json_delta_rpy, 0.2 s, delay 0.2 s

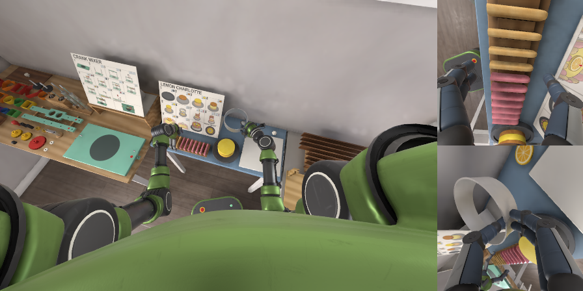R 539 -217 152, 57 15 -81, -74 -33 -59, 0, tips 0 -10 145, 12 8 147, -12 8 146. L 569 194 55, -1 0 -100, 91 -41 -1, 116, tips 0 67 145, 12 -66 146, -12 -66 146. Base. Camera 94 -8 933, 41 -6 -91, -14 -99 0

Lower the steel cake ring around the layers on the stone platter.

{"right": {"position": {"x": -30.2, "y": 9.6, "z": -19.3}, "rotation": {"roll": 0.6, "pitch": 2.8, "yaw": 14.6}}}
